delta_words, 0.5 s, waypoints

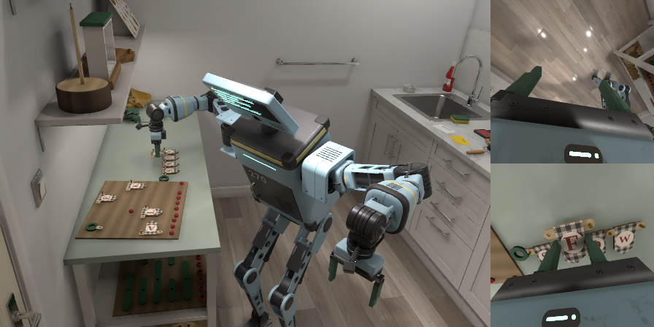R -401 911 1818, 0 100 1, -14 -1 99, 47. L 302 763 780, 0 100 0, -71 0 71, 110. Base. Camera 977, 2 47 88, 100 -4 0

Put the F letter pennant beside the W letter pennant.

R right 16 down 2 away 166 ccw 2 close 10 L right 0 tipaway 0
